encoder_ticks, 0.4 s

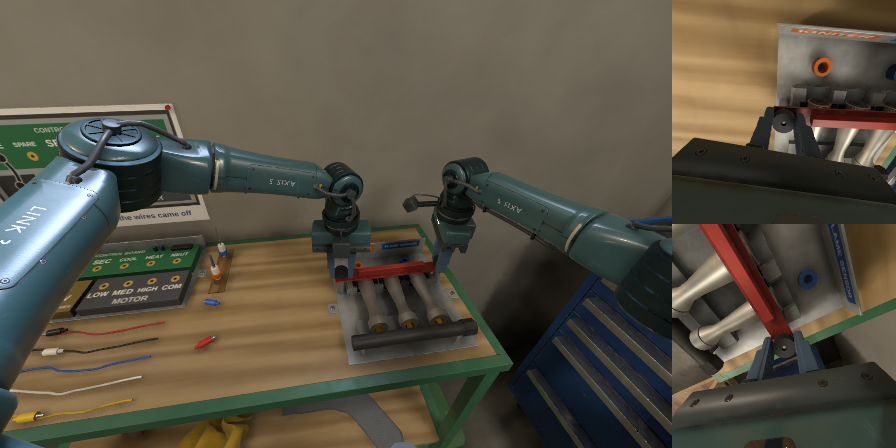R joints 83 12 -87 48 -96 88 -60, 608 -109 66, -1 0 -100, 99 11 -1, 28. L joints 100 21 -115 79 -76 71 65, 529 99 67, 0 -2 -100, 20 -98 2, 28. Torso joints 410. Base. Head 12 36. Camera 116 19 494, 79 18 -58, 22 -98 0
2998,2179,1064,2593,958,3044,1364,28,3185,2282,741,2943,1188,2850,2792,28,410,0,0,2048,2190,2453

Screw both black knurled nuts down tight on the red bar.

2992,2191,1078,2609,950,3048,2007,20,3160,2289,779,2942,1160,2887,2156,19,410,0,0,2048,2188,2453
